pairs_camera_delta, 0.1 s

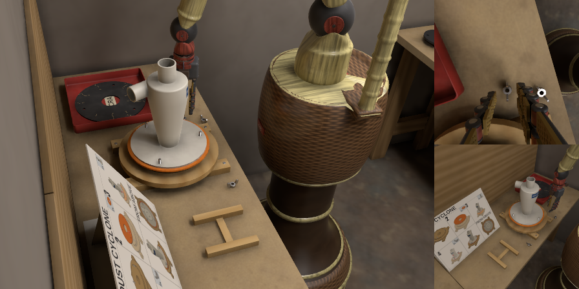R -112 -127 1574, -5 76 65, 100 1 6, 34. Camera 992, 5 -76 -65

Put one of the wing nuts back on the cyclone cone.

position x=+1 y=+1 z=+2 rotation rx=+0.0 ry=+0.2 rz=+0.2
